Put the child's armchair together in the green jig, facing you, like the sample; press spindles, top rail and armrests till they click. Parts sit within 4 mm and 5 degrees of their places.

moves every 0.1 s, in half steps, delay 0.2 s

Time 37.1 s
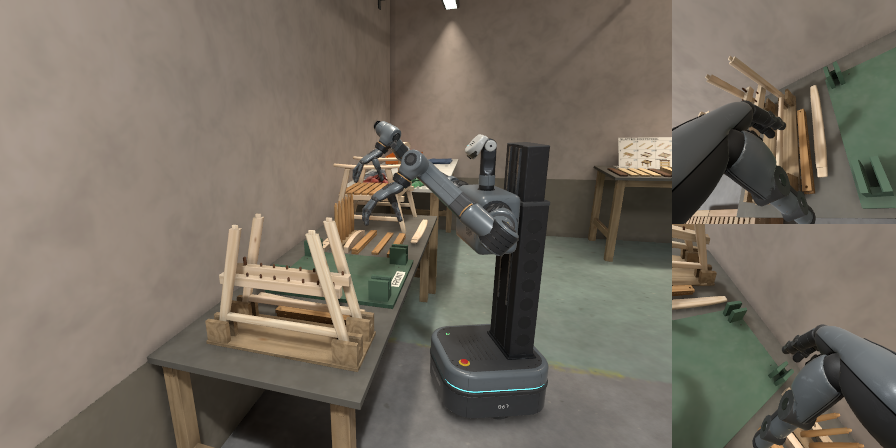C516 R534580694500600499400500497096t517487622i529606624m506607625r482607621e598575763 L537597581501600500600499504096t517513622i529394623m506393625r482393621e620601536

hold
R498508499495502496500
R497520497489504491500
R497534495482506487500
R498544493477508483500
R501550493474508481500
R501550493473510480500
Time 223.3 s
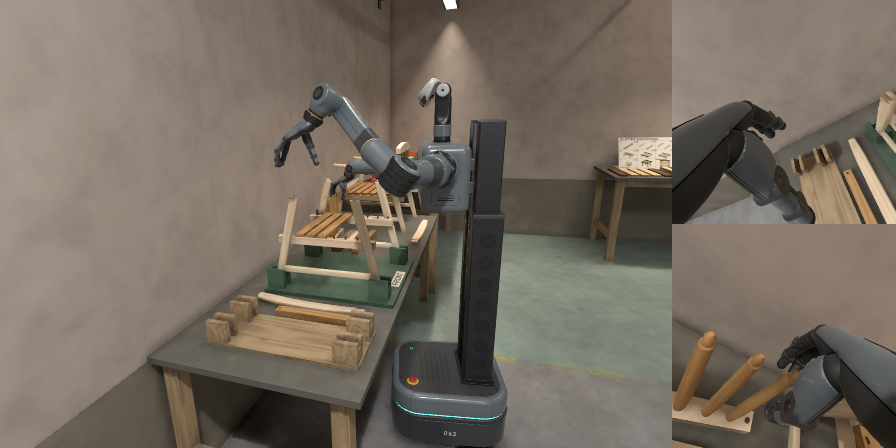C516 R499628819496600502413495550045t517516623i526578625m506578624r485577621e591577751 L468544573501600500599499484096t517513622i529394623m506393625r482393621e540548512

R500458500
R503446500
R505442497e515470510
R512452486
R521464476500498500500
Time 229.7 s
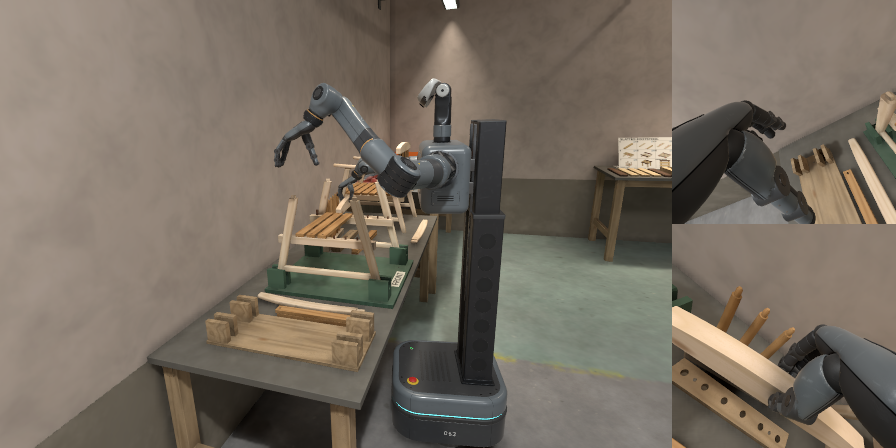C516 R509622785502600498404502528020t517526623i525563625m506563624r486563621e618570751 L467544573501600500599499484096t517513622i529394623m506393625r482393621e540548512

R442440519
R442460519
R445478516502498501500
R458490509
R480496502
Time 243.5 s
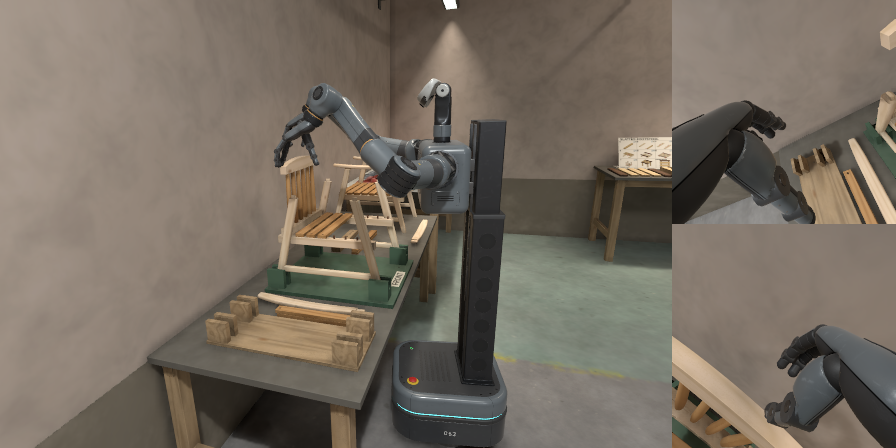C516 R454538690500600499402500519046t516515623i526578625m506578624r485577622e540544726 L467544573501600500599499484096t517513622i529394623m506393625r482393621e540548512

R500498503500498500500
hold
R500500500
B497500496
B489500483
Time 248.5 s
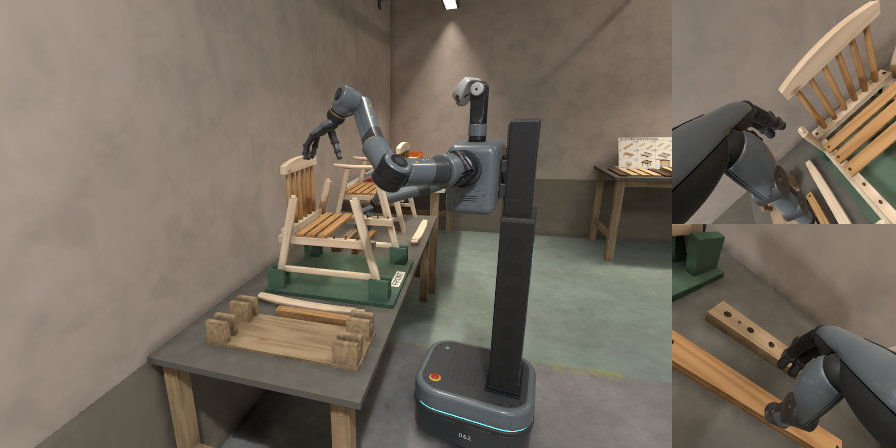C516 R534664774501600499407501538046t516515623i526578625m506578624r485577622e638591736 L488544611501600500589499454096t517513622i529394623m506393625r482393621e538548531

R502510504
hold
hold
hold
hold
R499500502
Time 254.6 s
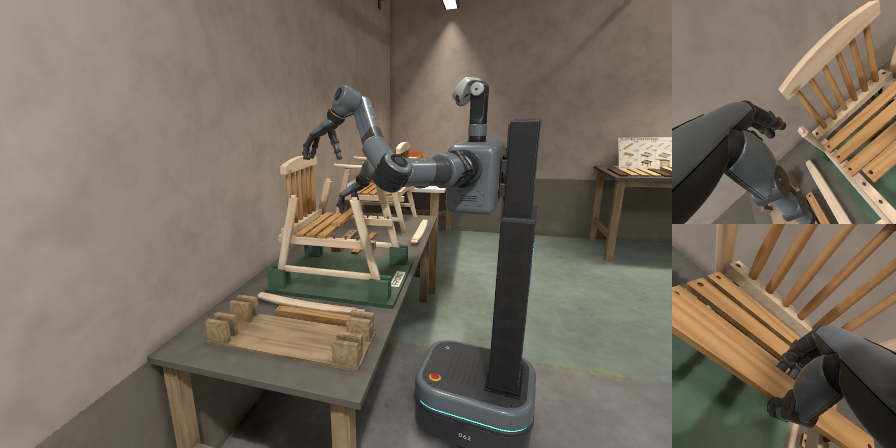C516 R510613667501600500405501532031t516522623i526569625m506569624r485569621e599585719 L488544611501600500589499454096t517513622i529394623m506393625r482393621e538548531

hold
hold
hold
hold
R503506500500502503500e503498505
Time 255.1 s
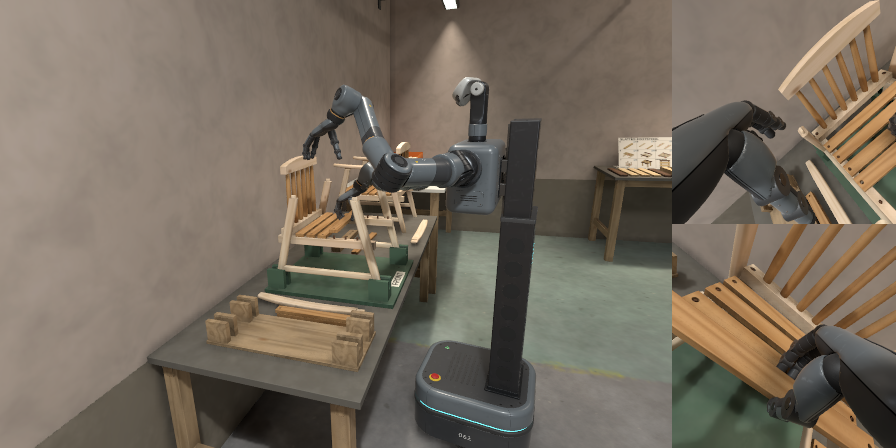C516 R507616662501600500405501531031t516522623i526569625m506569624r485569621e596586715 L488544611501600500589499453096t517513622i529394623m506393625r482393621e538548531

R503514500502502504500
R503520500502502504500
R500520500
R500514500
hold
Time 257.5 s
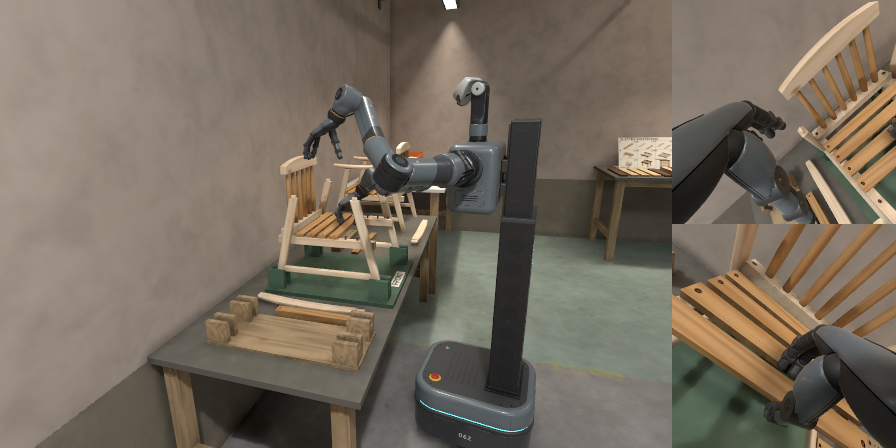C516 R509621661498600501406498533043t517516624i526576624m506575624r485578621e598588716 L489544611500600500589499454096t517513622i529394623m506393625r482393621e538548531

R501466530i500501500m500502500
R509466545i499495500m500494500
R515466565i499493500m500492500
R518464584m500494499e540478549
R518466596m500497499
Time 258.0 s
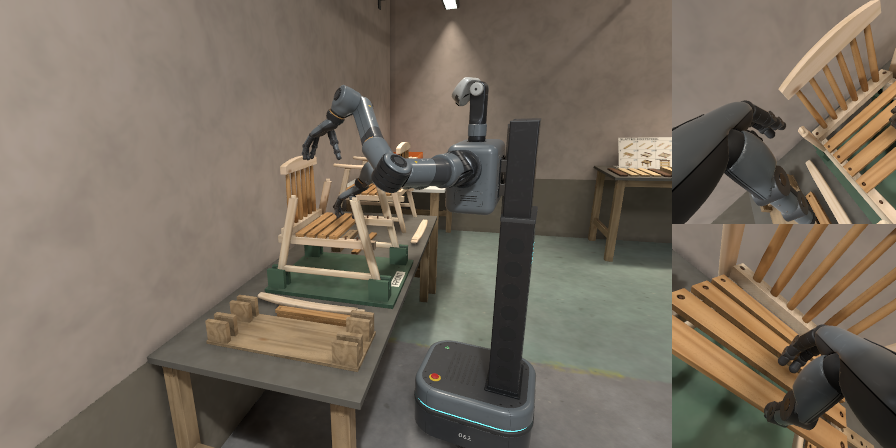C516 R508614667498600501406498533051t517516624i527583625m506584625r485578621e599586719 L488544611501600500589499454096t517513622i529394623m506393625r482393621e538548531

R518466602501502498500
R518470602
R520474603500502500500
R520482606
R519490608
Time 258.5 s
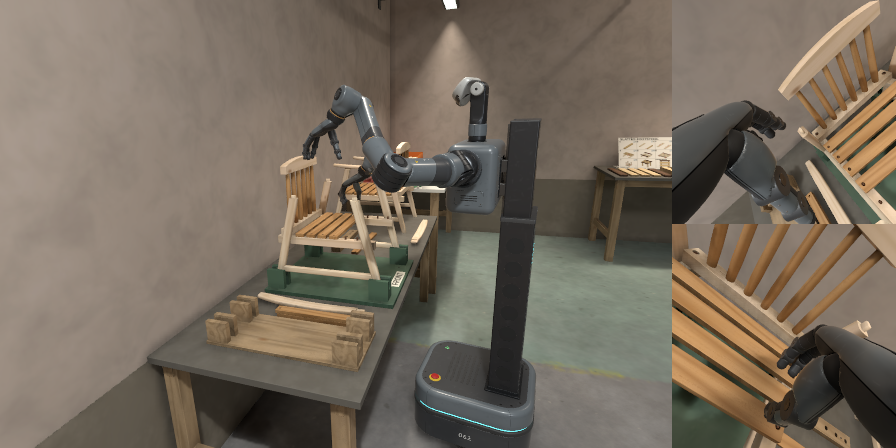C516 R514605693499600501406499534046t517516624i526578625m506578624r485578621e612580732 L488544611501600500589499453096t517513622i529394623m506393625r482393621e538548531

R517504606501502498500e555480528
R517518604500504497500
R518536596
R517554588501504498500
R517570582
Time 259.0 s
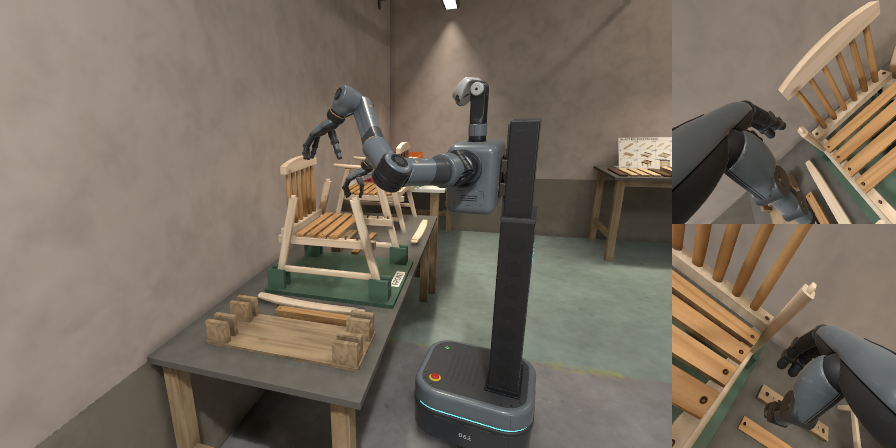C516 R519604721500600500406500535046t517516624i526578625m506578624r485578621e627576740 L488544611501600500589499453096t517513622i529394623m506393625r482393621e538548531

R515576575500502500500
R517582570500502500500
R518586565
R519588561500502500500
R519590558
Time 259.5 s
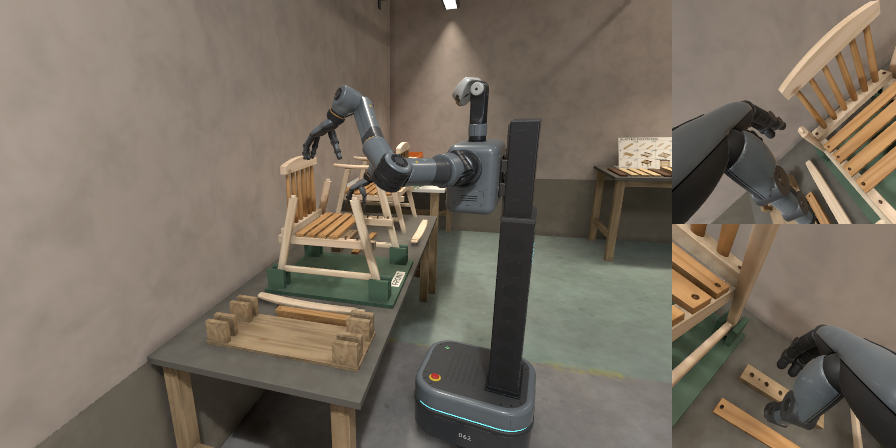C516 R523623743501600500407501537046t517516624i526578625m506578624r485578621e637580741 L488544611501600500589499454096t517513622i529394623m506393625r482393621e538548531

R519592558e508518494
R519590558
R519590558
R520592556
R519588555
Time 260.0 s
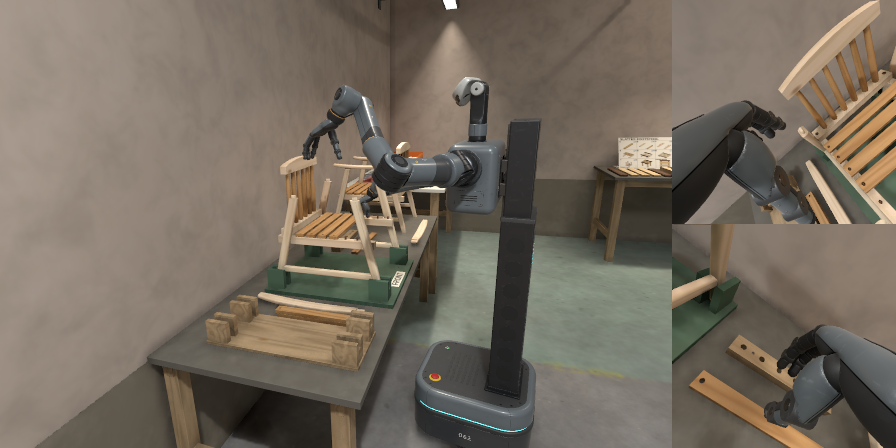C516 R529647759501600500407501538046t517516624i526578625m506578624r485578621e640585739 L488544611501600500589499454096t517513622i529394623m506393625r482393621e538548531

R517582554501502498500
R515570547
R513556534
R507530519
hold
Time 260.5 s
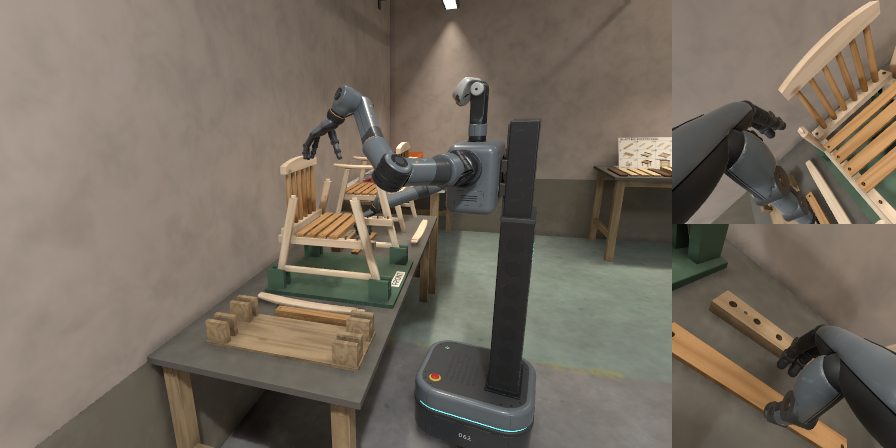C516 R534670774502600499408502538046t517516624i526578625m506578624r485578621e635592735 L488544611501600500589499454096t517513622i529394623m506393625r482393621e538548531

hold
hold
R498516499
R497534497
R500540497
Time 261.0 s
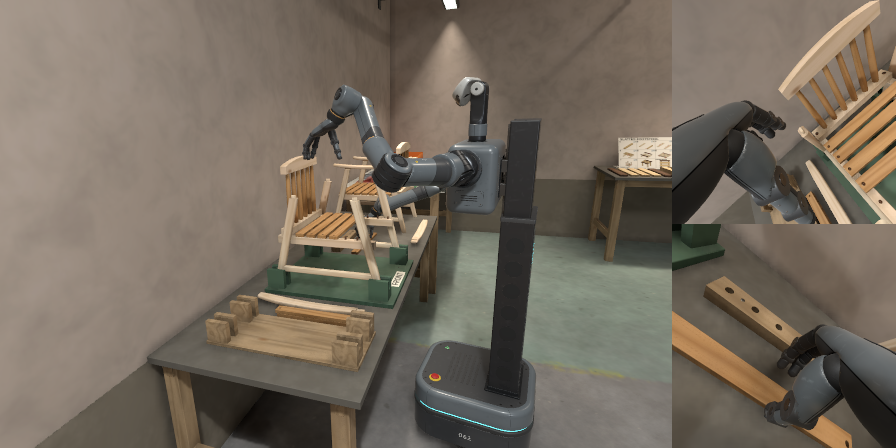C516 R535674776502600500408502538046t517516624i526578625m506578624r485578621e633593733 L488544611501600500589499454096t517513622i529394623m506393625r482393621e538548531

R501536498
R500522500
hold
hold
hold
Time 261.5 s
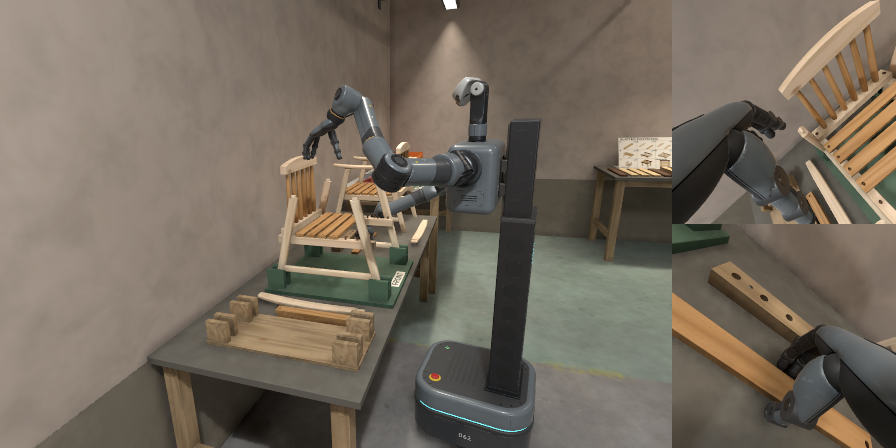C516 R534682776502600500408502538045t517515624i526577625m506578624r485578621e629596730 L488544611501600500589499454096t517513622i529394623m506393625r482393621e538548531

Rt500503500i500497500m500497500r500497500
Rt500505500i499494500m500495500r500495500
hold
Rt500505500i499494500m500495500r500495500
Rt500505500i499494500m500495500r500495500
Ri499494500m500495500r500495500
Rt500502499i499493499m500495500r500495500
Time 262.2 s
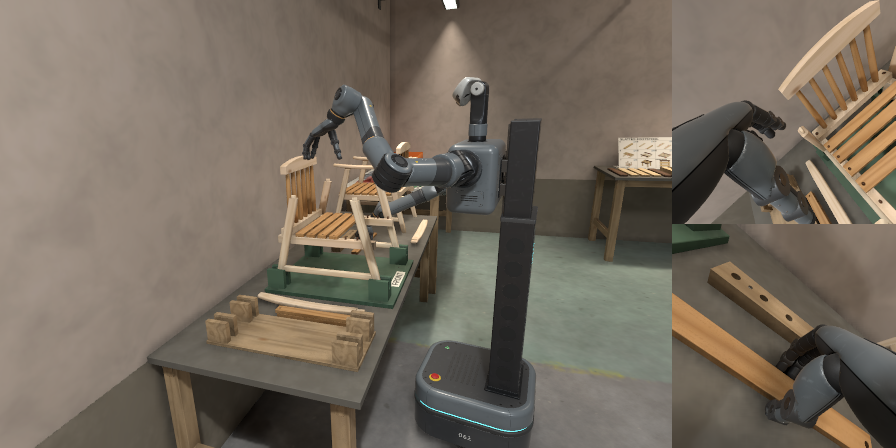C516 R534682776502600500408502538037t517518624i526572625m506573624r485573621e629596730 L488544611501600500589499454096t517513622i529394623m506393625r482393621e538548531

R501504498500500500500t500505499i500497499m500500499r500499500
Rt501511498i500495498m500499499r500499500
Rt502518497i499493498m500498499r500498500
R500498500t502519496i499491498r500498499
R500480500m500497499r500497499
R500456500i499490498m500496499
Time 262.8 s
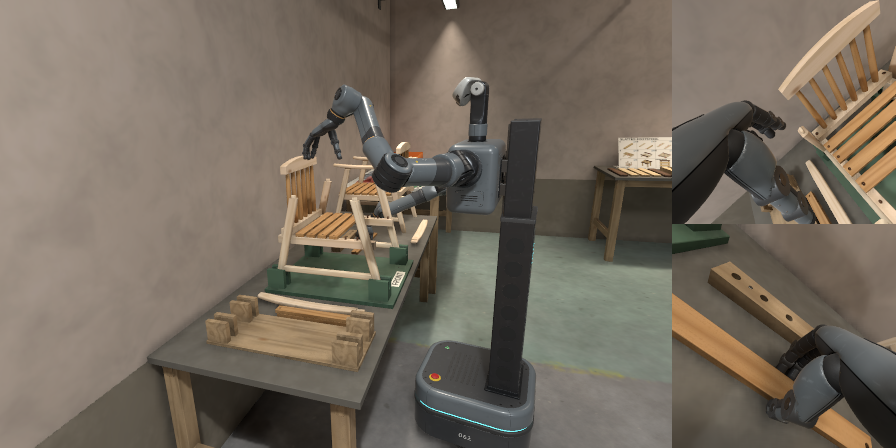C516 R534682775502600500408501538032t516520624i525568625m506569624r485569621e629596730 L488544611501600500589499453096t517513622i529394623m506393625r482393621e538548531

R500428497t501516497
R501410490e538462532
R500400482
R499398473
R499398467
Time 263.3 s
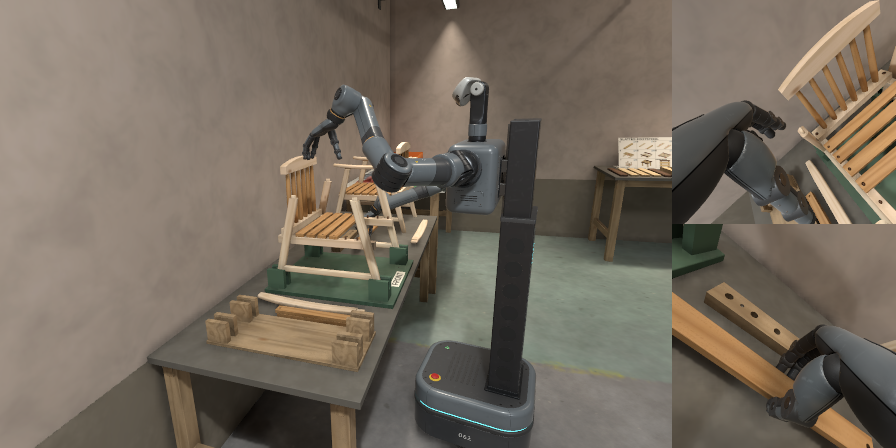C516 R534668775501600500408501539031t517521624i525569625m506569624r485569621e636591735 L488544611501600500589499453096t517513622i529394623m506393625r482393621e538548531

R498398462500498500500
R499400457
R500402453
R499402452497498500500
R497404448e508460512
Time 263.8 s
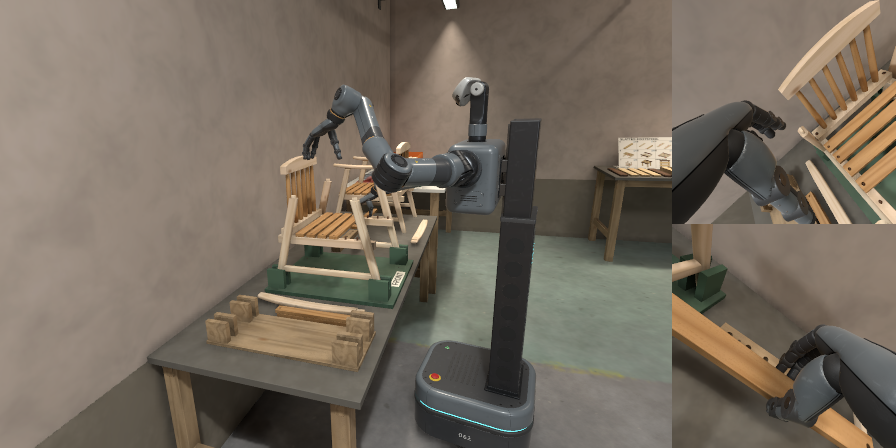C516 R534642766501600501408501538031t517521624i525569625m506569624r485569621e645581741 L488544611501600500589499454096t517513622i529394623m506393625r482393621e538548531

R494410440500498500500e502466510
R492420433500498500500e494472508
R486434423e483484504
R481446414498498499500
R478460403
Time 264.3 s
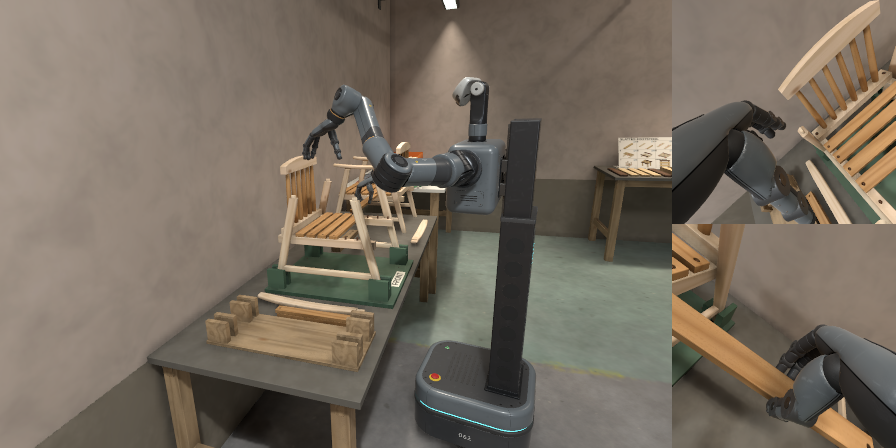C516 R533617751501600500407500537031t517521624i525569625m506569624r485569621e647572744 L488544611501600500589499454096t517513622i529394623m506393625r482393621e538548531

R476468401500498500500
R476474398
R476478398499498502500
R477482397
R477486397500498500500
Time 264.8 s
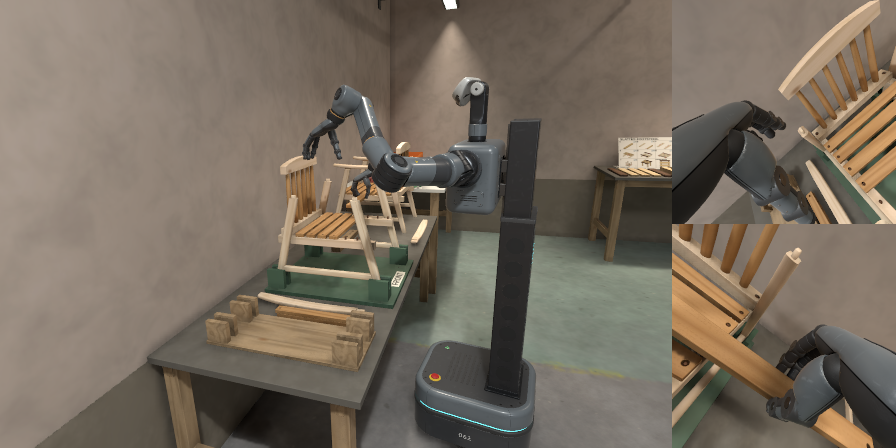C516 R527607725501600500407501536031t517521624i525569625m506569624r485569621e636574743 L488544611501600500589499454096t517513622i529394623m506393625r482393621e538548531

R478486395500496500500
R481490395e434506473
R486496396
R490502394
R496516397
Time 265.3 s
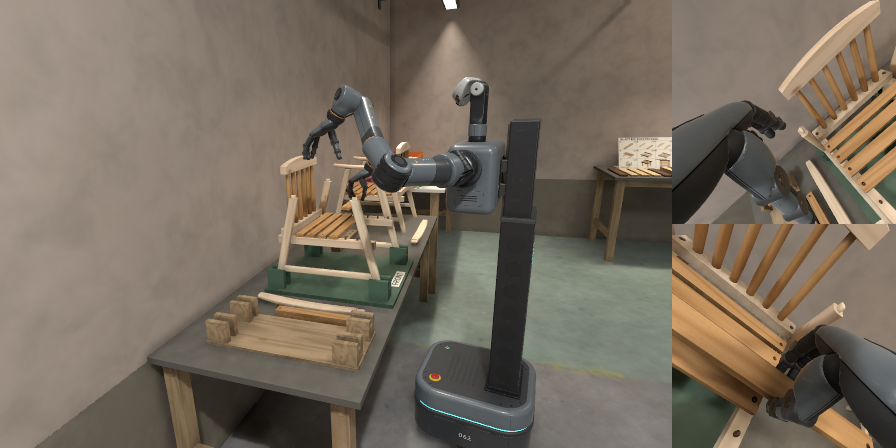C516 R521603697500600501406500534031t517521624i525569625m506569624r485569621e619577737 L488544611501600500589499454096t517513622i529394623m506393625r482393621e538548531

R497528398499498502500
R499540405
R500544416
R500542429500498500500e472516465
R500534445e478510473
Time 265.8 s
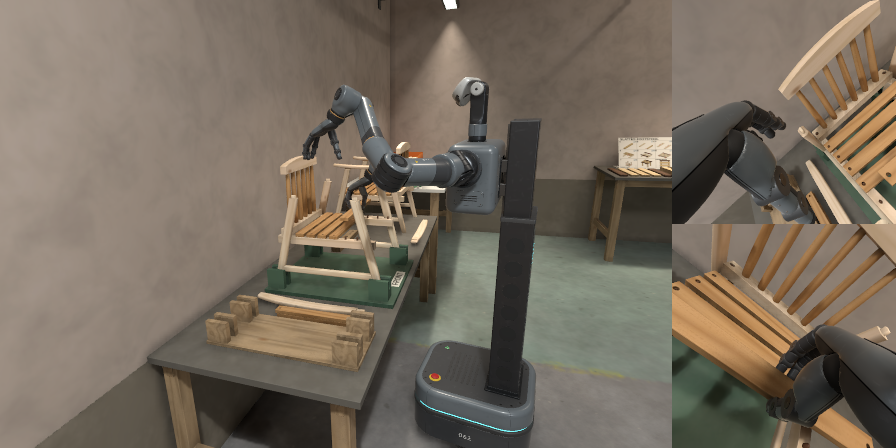C516 R519608670499600501406499533031t517521624i525569625m506569624r485569621e604583726 L488544611501600500589499454096t517513622i529394623m506393625r482393621e538548531

R500520469
R502506491
hold
hold
R500502500500500503500
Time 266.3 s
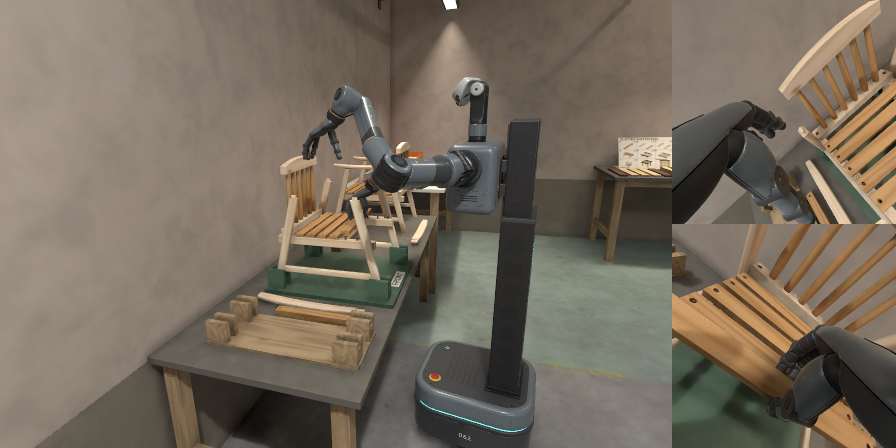C516 R519616658499600501405499532031t517521624i525569625m506569624r485569621e599586720 L488544611501600500589499454096t517513622i529394623m506393625r482393621e538548531

R501504498502500507500
R501504498501500508500
R502504501501500508500
R502508501504500508500
R501512498502500507500
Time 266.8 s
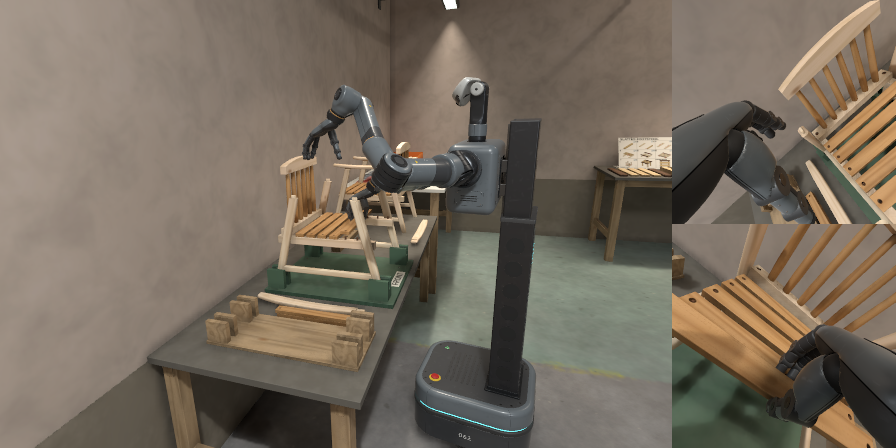C516 R519617658495600502406495532031t517521624i525569625m506569624r485569621e601587720 L488544611501600500589499453096t517513622i529394623m506393625r482393621e538548531

R501518498502502504500
R500520500
R500512500
hold
R500500500
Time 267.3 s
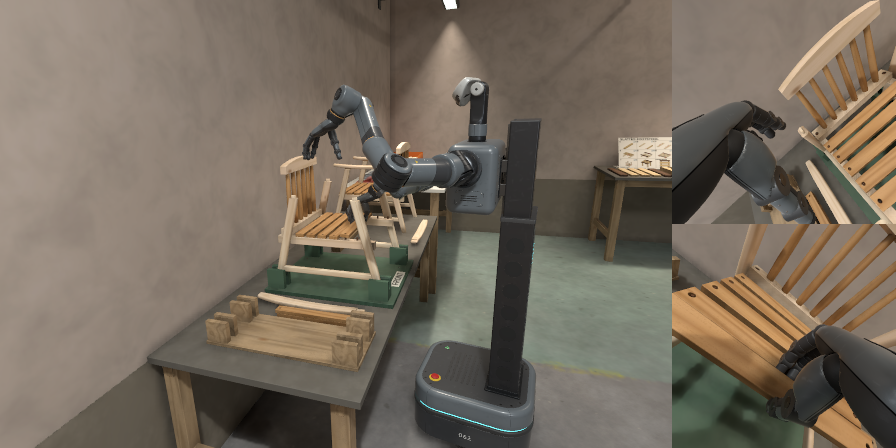C516 R519620658490599504406490533031t517521624i525568625m506569624r485569621e602589720 L488544611501600500589499453096t517513622i529394623m506393625r482393621e538548531

hold
Rt501513497i500493498m500498499r500498499 L500502500t500498501i500502501m500503500r500503500
Rt500504500i500498500m500499500r500499500 L500518497500508500500t500492502i499508501m500508500r501508500
Rt500499500i500501500m500501500r500501500 L501536493500516500500t500489501i499511501m500512500r501512500
R500500500t500499500i500501500r500502500 L500556487500522500500t500490501i499511500m500512500r501512500
R500496500t500499500i500502500m500502500r500502500 L499570486500528500500t500488500i499511500m500512500r501512500
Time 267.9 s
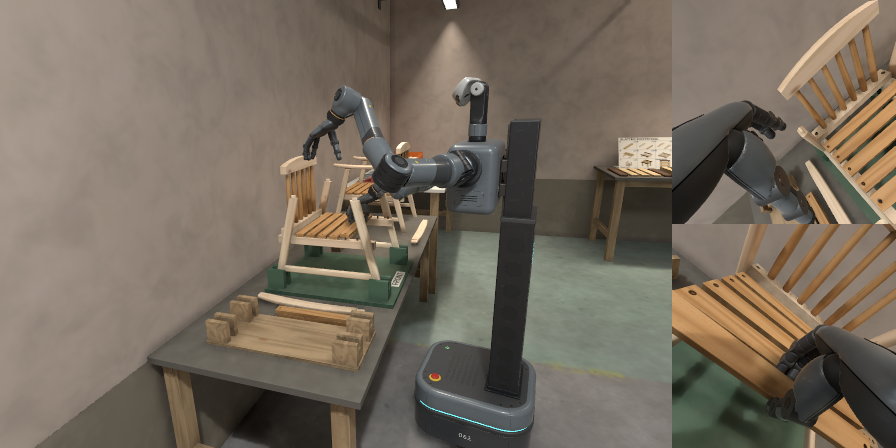C516 R519621658490599504406490533032t517521624i525569625m506569624r485569621e602589720 L488546611501600500587499452096t517510623i529397624m506396625r482396621e538549530

R502478501t500498500i500503500m500503500r500503500 L499582486500532500500t500488500i499512500m500512500r501512500
R502458507500498500500t500495500i501507500m500506500r499507500 L500588484500534500500t500488500i499512500m500512500r501512500
R507446519500494500500t500496500i501507500m500506500r499507500e505474522 L500590484500536500500t500488500i499510500m500511500r501510500
R513440534500490500500t500498499m500505500e519468537 L500588484498536499500t500489500m500503500r500505500
R520434551500486500500 L500588484498536499500t500501500i500501500m500501500
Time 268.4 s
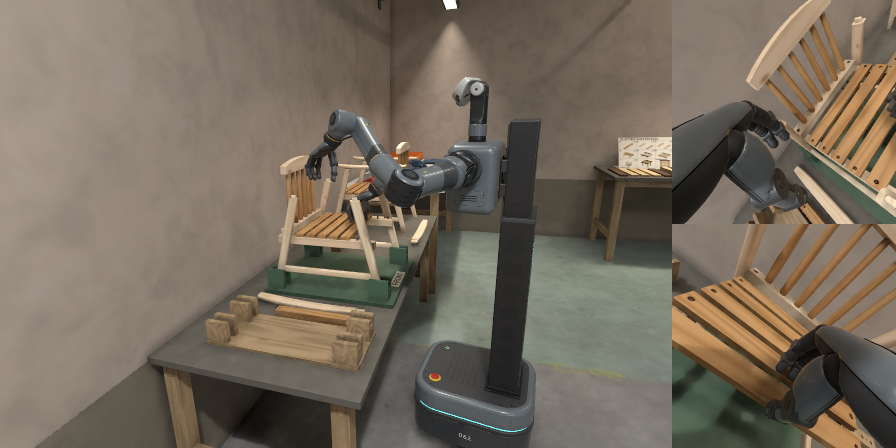C516 R519617658490599504406490532039t516517624i526572625m506573624r485573621e602588721 L488565607501600500572500430060t517492624i527416625m506415625r484416621e546559522

R522428563500484500500t500501500 L500588484500536500500t500499500i500502500m500502500r500502500
R523422569500482500500 L500590484500536500500t501488498i499509499m500506499
R523420569500480500500 L501588483500536500500t500499500i500501500m500502500
R524424570500480500500 L501588483500534500500t500492499i500504500m500503500
R526424574500480500500 L500590484498536499500t499505500i500496500m500499500
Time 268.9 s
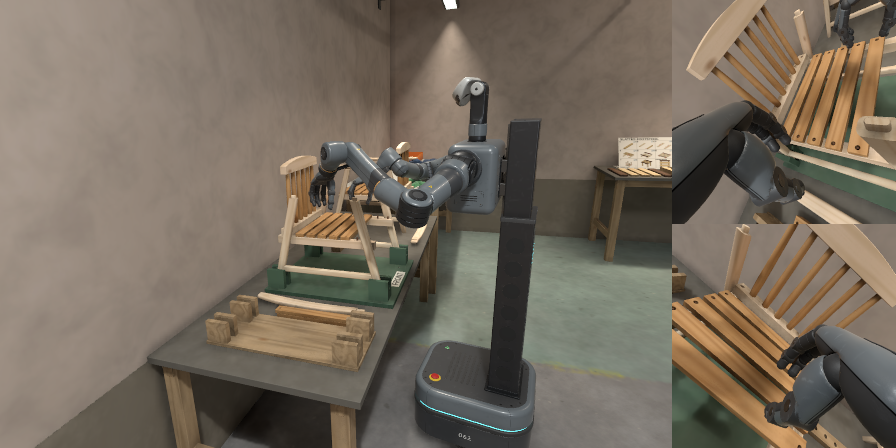C516 R524598672490599502403490520045t516516624i526578625m506577624r485578621e612579733 L488589603501600500544500410044t517484624i526423625m506422624r485422621e553573519

R528428576500478497500 L500588484498536499500m500499500
R532434580500478497500e572458532 L499588483499536502500
R542446580500478500500e586460528 L500586484499534502500
R552458581500478500500e593468521 L500580484500532500500
R561466583500476500500e599474513 L502568486500528500500
